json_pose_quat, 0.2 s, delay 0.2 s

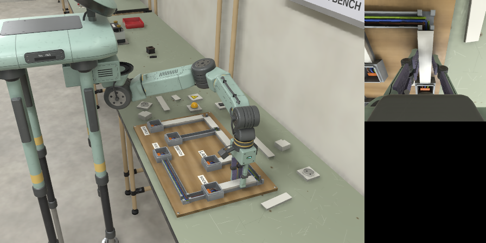R 543 -497 47, 0 0 -100, 5 -100 0, 29. Base. Camera 50 -1383 876, 26 81 -52, 95 -31 0
{"arm": {"position": [0.543, -0.497, 0.047], "rotation": [0.001, 1.000, 0.025, 0.002], "gripper": 0.029}, "base": [0.000, 0.000, 0.000]}

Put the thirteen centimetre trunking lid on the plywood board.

{"arm": {"position": [0.544, -0.498, 0.030], "gripper": 0.019}}
